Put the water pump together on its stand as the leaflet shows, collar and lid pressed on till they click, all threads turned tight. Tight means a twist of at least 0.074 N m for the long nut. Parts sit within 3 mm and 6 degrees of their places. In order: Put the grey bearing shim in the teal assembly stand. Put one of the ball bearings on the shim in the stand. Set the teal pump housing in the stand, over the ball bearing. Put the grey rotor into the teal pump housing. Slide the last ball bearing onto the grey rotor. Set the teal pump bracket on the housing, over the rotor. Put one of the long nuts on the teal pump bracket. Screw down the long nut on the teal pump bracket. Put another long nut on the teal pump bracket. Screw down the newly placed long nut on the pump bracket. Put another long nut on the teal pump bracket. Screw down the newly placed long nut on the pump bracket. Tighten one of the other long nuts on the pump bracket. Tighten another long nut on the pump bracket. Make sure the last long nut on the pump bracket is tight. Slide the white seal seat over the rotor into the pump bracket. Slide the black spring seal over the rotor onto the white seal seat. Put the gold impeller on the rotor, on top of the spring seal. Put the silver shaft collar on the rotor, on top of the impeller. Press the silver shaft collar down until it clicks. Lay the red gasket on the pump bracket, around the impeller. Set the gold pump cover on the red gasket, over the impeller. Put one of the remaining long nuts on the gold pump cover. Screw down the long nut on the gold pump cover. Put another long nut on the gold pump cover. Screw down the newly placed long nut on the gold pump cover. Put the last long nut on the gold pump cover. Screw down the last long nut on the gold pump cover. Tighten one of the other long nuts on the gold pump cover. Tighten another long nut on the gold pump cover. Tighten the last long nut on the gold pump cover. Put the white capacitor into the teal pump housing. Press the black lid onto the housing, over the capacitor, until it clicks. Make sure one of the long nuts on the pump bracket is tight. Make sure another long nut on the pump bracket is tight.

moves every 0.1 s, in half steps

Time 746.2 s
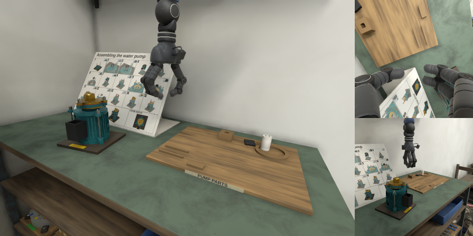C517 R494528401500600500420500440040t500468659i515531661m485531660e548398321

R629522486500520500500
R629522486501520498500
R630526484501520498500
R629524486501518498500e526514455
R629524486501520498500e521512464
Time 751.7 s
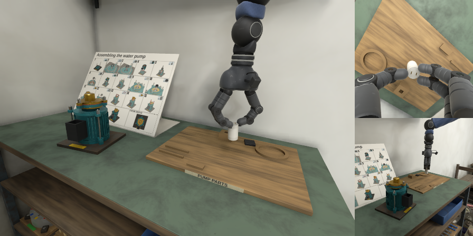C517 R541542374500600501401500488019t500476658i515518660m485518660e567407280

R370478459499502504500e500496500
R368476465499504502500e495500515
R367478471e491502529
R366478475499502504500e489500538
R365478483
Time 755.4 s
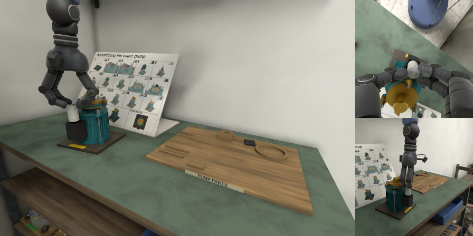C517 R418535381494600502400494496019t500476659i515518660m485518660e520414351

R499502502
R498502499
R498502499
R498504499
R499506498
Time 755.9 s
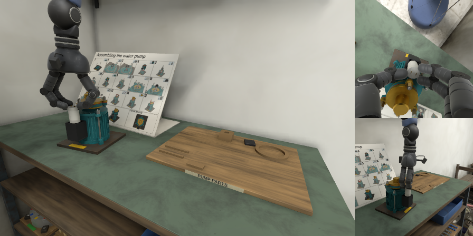C517 R418536382494600502400494496019t500476659i515518660m485518660e520415351

R499506498
hold
hold
R496498499
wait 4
R498496499
hold
hold
hold
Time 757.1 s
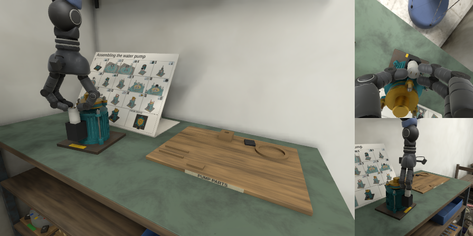C517 R418537382494600502400494496019t500476659i515518660m485518660e520416351

R497524497
R497548497m500499500
R497546497e494526500
R498528499e496516499
R498514499t500504498i500494497m500498499
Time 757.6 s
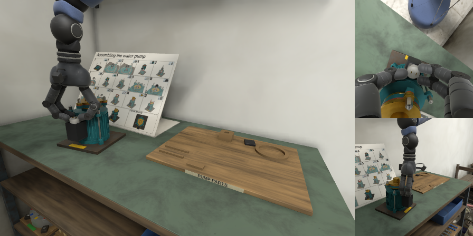C517 R418546382494600501400494496020t500476659i515518660m485518660e518421351

R497504497500500500500m500497499
Rt500505499i500493497m500496499
Ri500494497
Rt500504499i500496498m500497499
Rt500501499i500499499m500499499
Rt500499500i500501500m500501500
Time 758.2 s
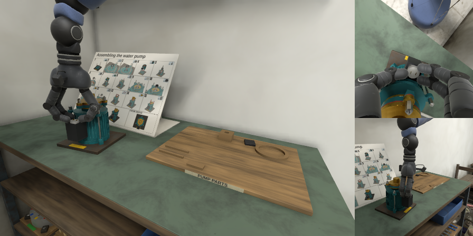C517 R418547382494600501400494496019t500476659i515516660m485518661e518422351

Rt500497500i500503500m500503500
Rt500496500i500504500m500504500
Rt500495500i500505500m500504500
Ri500503500
hold
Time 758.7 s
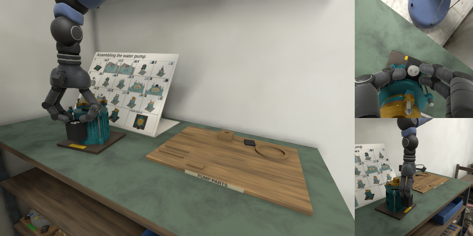C517 R418547382494600501400494496028t500471659i515522660m485523661e518422351

hold
Rt500499500
R499492498
R499464498
R500430500t500498500i500506500m500505499
R514408502501506498500t500493500i500513500m500512499e522442490
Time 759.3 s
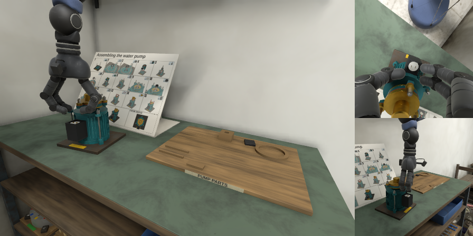C517 R419537382494600502400494496034t500469659i515525660m485526660e520417351

R532404503501512498500t500494500e536434477
R567420507498524499500e555448454
R599442512498536499500e574462432
R617476514499540498500e577480425
R621504513497542497500e568504426
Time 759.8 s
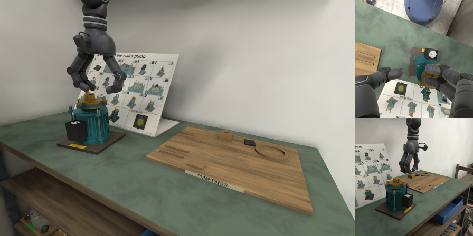C517 R443523384495600503403495524048t500464659i515535660m485535660e535405337

R621516515499544498500e561510426
R619526514499544498500e557512427
R619528512499542498500e553514428
R619526514501542498500e545512434
R621526513501544498500
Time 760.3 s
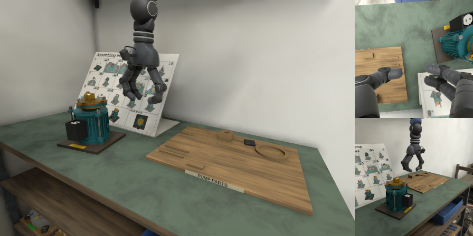C517 R476530389497600503421496561048t500464659i515535660m485535660e550407318

R621528513501542498500
R619530512499542498500
R619530514499542498500e520514460
R618528516501542496500e520506462
R619530514501542496500e517510465
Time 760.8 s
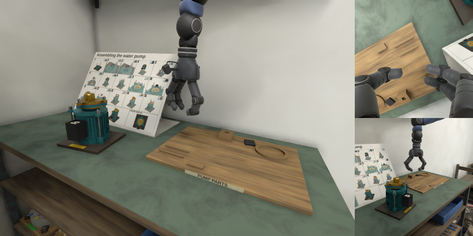C517 R510539393499600502452498587048t500464659i515535660m485535660e557410305

R617532512499542498500e513518470
R619528512501544498500e508518479
R619532512501542498500e505520485
R619530514501542498500
R617534514499542498500
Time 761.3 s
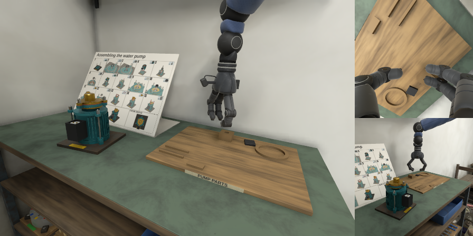C517 R543549397499600500490500600048t500464659i515535660m485535660e559415300

R617534514499542498500
R616536516501542498500e488528519
R611538514501540498500e482530524
R586538511501530496500e480536532
R557536506501520496500e480532525
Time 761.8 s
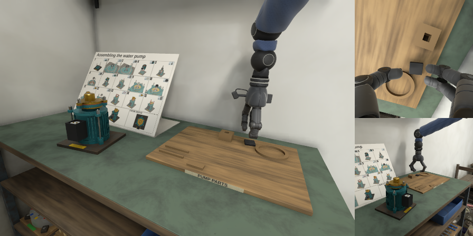C517 R572560400499600499524501597048t500464659i515535660m485535660e556422304

R524522503501510498500
R504502501
hold
R497496497
R496500499502500499500
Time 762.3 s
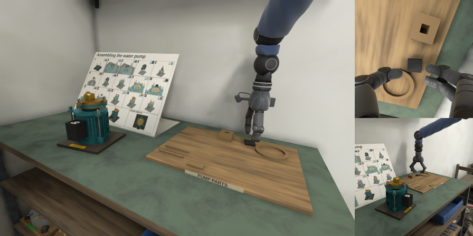C517 R574562400500600499527501596048t500464659i515535660m485535660e555424306

R491516502
R486530504503498497500
R489528503
R494516500
R496504499500500500500
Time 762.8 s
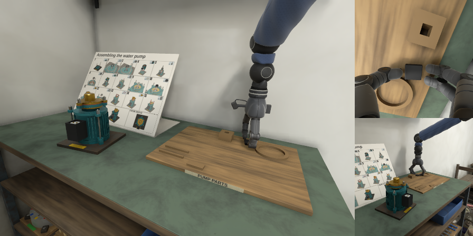C517 R572569401501600501526499597048t500464659i515535660m485535660e554428306

R497498497
hold
Rt500504500i500496500m500495500
Rt500505500i500495500
Rm500495500
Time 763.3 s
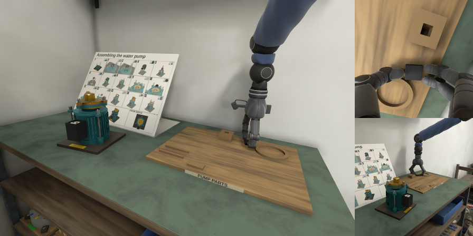C517 R572568401501600501526499597041t500467659i515531660m485531660e554428307

Rt500506500i500495500m500495500
Ri500495500m500495500
Rt500504500i500495500m500495500
Rt500499500i500500499m500499500
Rt500501498i500499499m500498499
Rt500502498
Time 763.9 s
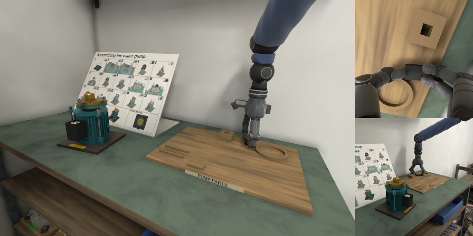C517 R572568401501600501526499597035t500470658i515528660m485527660e554428307

Rt500504499i500498500m500497499
hold
R498494499i500497500
R498492499
R496490499i500497499m500497499
R497486497t500503499
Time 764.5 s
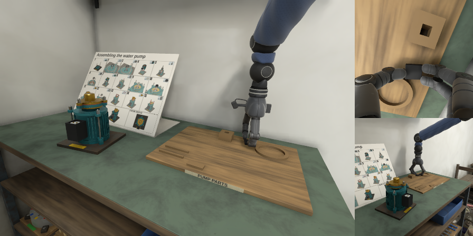C517 R572568401501600501526499597032t500471659i515526660m485526660e554428306

R499480498
R499474498
R496470499t500505498i500497499m500496499
R496468499i500496499
R498478499
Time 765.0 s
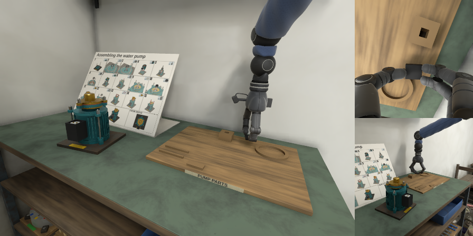C517 R572562401501600501526499597032t500472659i515526660m485526660e556425305

Rm500495498
hold
hold
R473478494500494500500e501490502
R445458490500486500500e509478492
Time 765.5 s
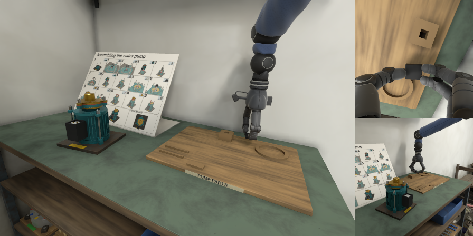C517 R570560401501600501524499597032t500472659i515526660m485526660e556423304

R417446486500476500500e511472484
R397446482500470500500e509476490
R384452482500466500500e505480497
R378460481498466501500e500486500
R377464480498466501500e497486510
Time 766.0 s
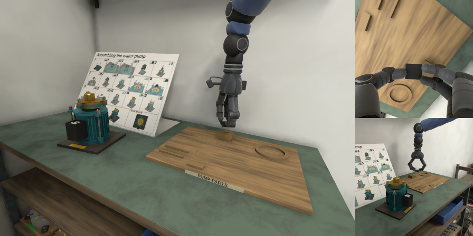C517 R543547397502600501497499600032t500472659i515526660m485526660e559415299

R376466482499464502500
R374466481498464501500
R376462482498464501500
R374466481499464502500e484492533
R375466480499464502500e483488535
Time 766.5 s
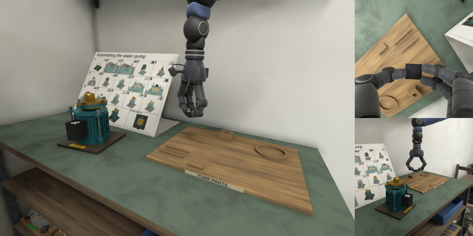C517 R510539392501600502465499593032t500472659i515526660m485526660e558412304

R375466480498464501500e479486544
R377468480498466501500
R376466482498466501500
R374468481498464501500e466492557
R374470481499464502500e461488561
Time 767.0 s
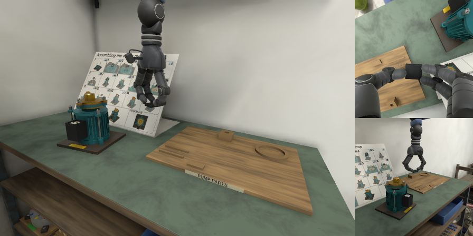C517 R477531387500600502436499577032t500472659i515526660m485526660e550409318

R374470481499464502500
R374470481498464501500
R376472482498466499500e445488571
R375474480500464500500
R375478480500464500500
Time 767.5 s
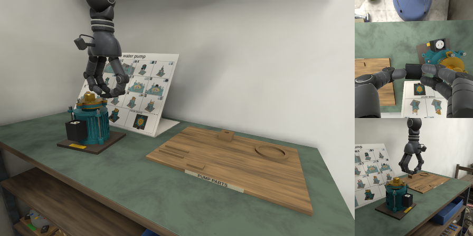C517 R443524383500600502414499551032t500472659i515526660m485526660e535406338

R377494480498466501500
R383516480498468501500
R417548486500476500500
R452574492500486500500e440466549
R481576494
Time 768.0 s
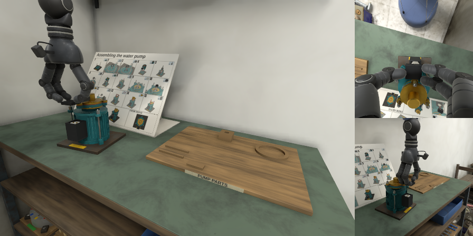C517 R418533379500600500404500528032t500472659i515526660m485526660e514407356

R496554501
R502534494
hold
hold
hold
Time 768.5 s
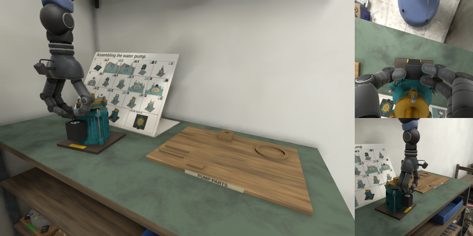C517 R418541379500600501404500527032t500472659i515526660m485526660e512409357

hold
hold
R496508505
R497518510502502501500
R499516510
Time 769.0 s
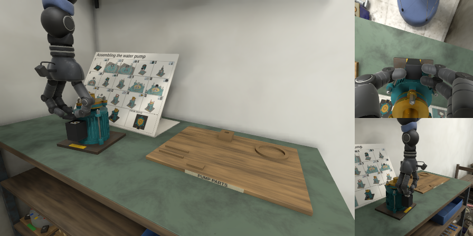C517 R417543380499600501404499528032t500472659i515526660m485526660e512411357

R500510508
R499508504500500500500
R498510499
hold
hold
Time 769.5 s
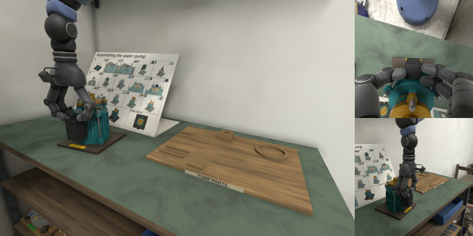C517 R418546381499600501404499528032t500471659i515526660m485526660e512413357

hold
hold
R499498498
R499496496
R497502495
R497508497
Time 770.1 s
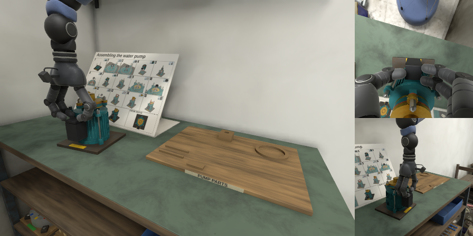C517 R418546381499600501404499528032t500471659i515526660m485526660e512413357

R497512497
R499516498
hold
R499514496
hold
hold
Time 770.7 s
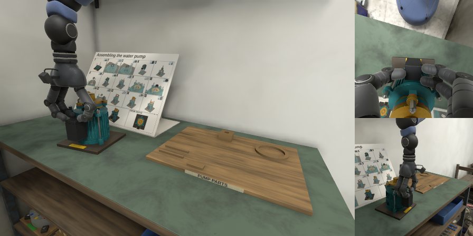C517 R418546381499600501404499528032t500471658i515526659m485526659e512414357

R497518495e498508501
R497522495
hold
hold
R499512496
R499504496
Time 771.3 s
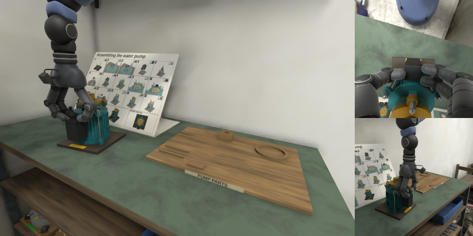C517 R418546381499600501404499528033t500470657i515526658m485526658e512413357

R499496496
R497490495
R497490497
R497492497
Rt500506497i500495498m500494498
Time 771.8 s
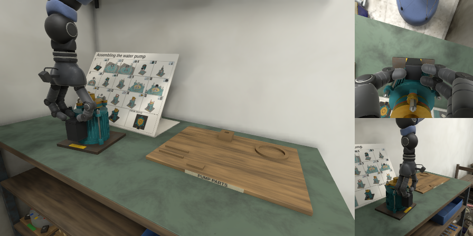C517 R418546381499600501404499528032t500472659i515526660m485526660e512412357

hold
Rt500504498i500496498m500496498
R497496497t500502499i500499499m500499499
R497494497t500499500i500501500m500501500
R499466498t500498500i500503500m500503500
R496434501500504500500t500502499i500499500m500499500
R485418514500524500500t500504498i500497499m500497499e497452503
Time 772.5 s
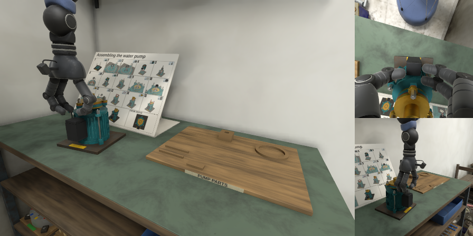C517 R418538381499600501404499529034t500471659i515527660m485527660e513408357

R472422531500550500500t500506498i500495499m500495499e481456515
R457456548498576499500t500504500i500495500m500495500e463490525
R450498556498588499500t500503501m500496500e454524530
R457530546500576500500t500502501i500496500m500496500
R472538531501552498500t500503500i500496500m500496500
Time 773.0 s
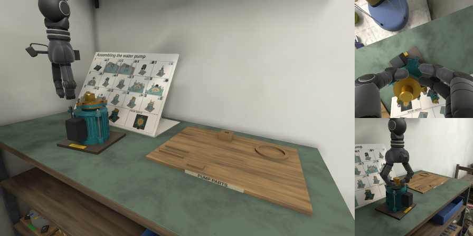C517 R408531393500600501441499581021t500477658i515521660m485520660e504407363

R488524513501526498500t500503500
R493506502502508501500t500499500i500500501m500499500
Rt500501499i500498499m500498499
Rt500500499i500499500m500499500
R497500497500496500500t500502499i500498499
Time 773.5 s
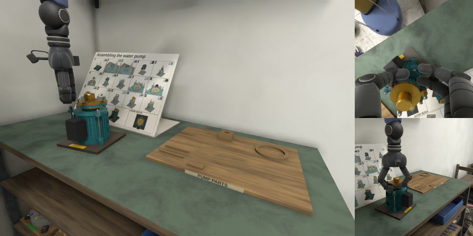C517 R407535395500600501451499587015t500479658i515517660m485517659e501411364

R493510496500478500500t500502501i500500501m500501501
R487520494500464500500t500501500i500499500m500499500
R489526495500472500500t500501501i500500501m500501500e488510505
R495526496
R497514497
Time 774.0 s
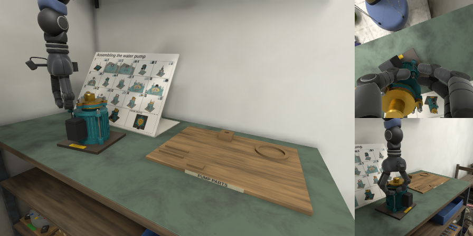C517 R405540394500600501435499576014t500481658i515517660m485518660e499412365

R499504498
hold
hold
R498498499501496498500t500502500i500498499m500497500
R498498499501492498500t500503498i500497498m500498499
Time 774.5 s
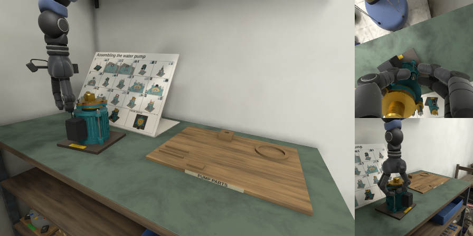C517 R405541394500600501434499575013t500482659i515517660m485517660e499413365

R499498498500494500500t500503500i500496500m500497500
R499498498t500504500i500496500m500496500
Rt500503501i500496501m500496501
Rt500504500i500495500m500496500
Rt500504500i500495500m500501500
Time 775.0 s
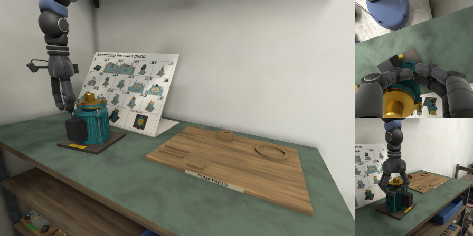C517 R405541394500600501432499574003t500487658i515511660m485513660e499413365

Rt500500499i500499499m500498499
Rt500508495i500494496m500491496
Rt500513490i500490493m500486492
Rt500513491m500487493
R498498499500504500500t500511493i500496498m500488494
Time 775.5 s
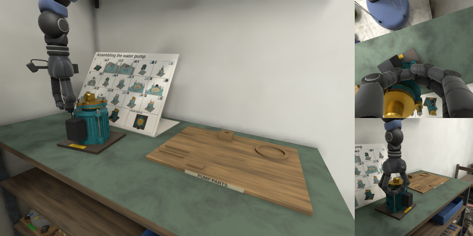C517 R405541394500600501432499574000t500488658i515502655m485513660e499413365

R496498501500522500500t500510494i500499501m500489495
R495498503500542500500
R495498503502550501500t500512493i500498499m500487494
R496498505502552499500t500514491i500496497m500485492e501514498
R498498506501554498500t500516489i500494496m500483491
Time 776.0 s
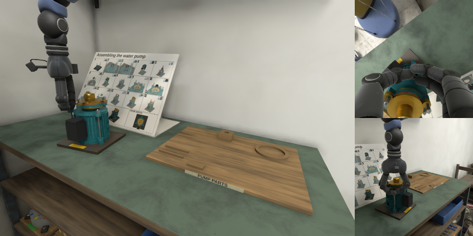C517 R405541395500600501462499593000t500488658i515501656m485513661e499416364

R496498505500550500500t500517488i500493496m500482490
R497498503500530500500t500519486i500492495m500480488
Rt500515490i500494496m500484492
R498498501500500500500t500505497i500498499m500494498
R498498501502496501500t500499500i500501500m500501500
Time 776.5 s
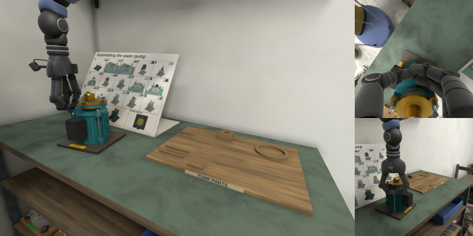C517 R405541395501600500485500599000t500488658i515500656m485513661e499418364

R498496501502496501500t500498500i500503500m500502500
R498496499500494500500t500497500i500504500m500504500e502492501
R497496497500480500500t500496500i500505500m500504500
R497496495500468500500m500501500
R497496495500476500500i500503501
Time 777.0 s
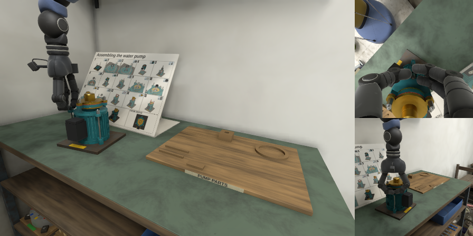C517 R405541395500600501470499596006t500483659i515505656m485517661e499416365

Rt500500499i500507502m500498499
Rt500501500i500507503
Ri500506503
Ri500504502
hold
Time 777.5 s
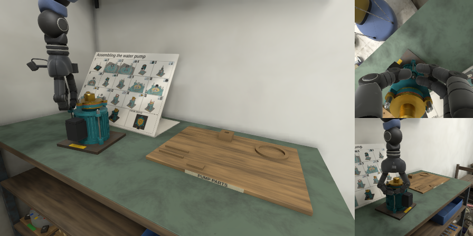C517 R405541395500600501467499594008t500484659i515514659m485516660e499416365

R499500498t500505500i500497501m500496500
Rm500495500
Rt500505500i500495500m500495500
Rt500499500i500495500m500500499
Rt500507495i500495497m500493496
